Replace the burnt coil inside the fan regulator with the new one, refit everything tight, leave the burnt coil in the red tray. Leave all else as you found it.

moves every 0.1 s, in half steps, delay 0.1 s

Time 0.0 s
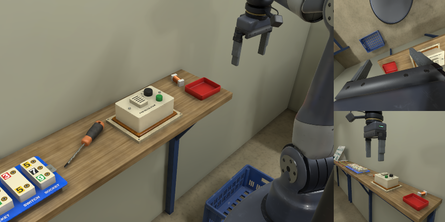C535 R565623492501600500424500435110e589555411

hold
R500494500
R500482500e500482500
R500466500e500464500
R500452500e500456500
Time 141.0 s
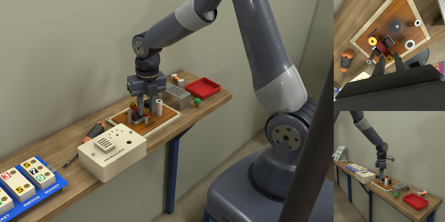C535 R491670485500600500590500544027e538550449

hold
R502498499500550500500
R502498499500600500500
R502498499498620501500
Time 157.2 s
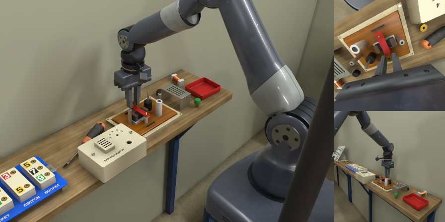C535 R480670495500600500433500426017e532557454

R504500499503386500500
R504500499502386499500
R504498499502386499500
R504498499502384499500
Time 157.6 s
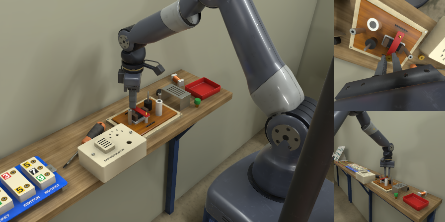C535 R480670495500600500511500401017e532557454

R503500500503384500500
R503498500503384500500
R503498500503384500500
R503498500503384500500
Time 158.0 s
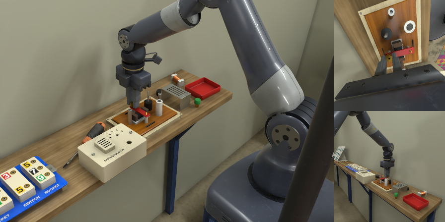C535 R480670495500600499582500443017e532557454

R503498500503384500500
R503498500503384500500
R503498500503394500510
R503498500501434502500
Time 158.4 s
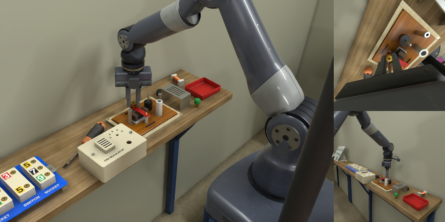C535 R480670495501600500597500525019e532557454

R502498499501476502500
R500498500501496502500
hold
hold
hold
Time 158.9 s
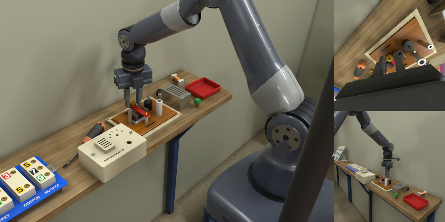C535 R480670495500600500590500544027e532557454

R504500499500550500500
R504500499498600501500
R502498499498618501500
R502498499497620500500
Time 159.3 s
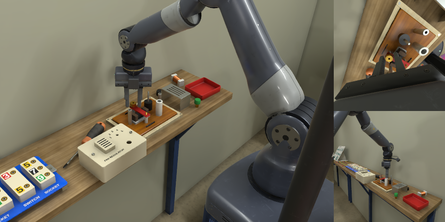C535 R480670495500600500600500509027e532557454

R502498499499618498500
R503500500500618500500
R503498500498618501500
R503498500498622501500
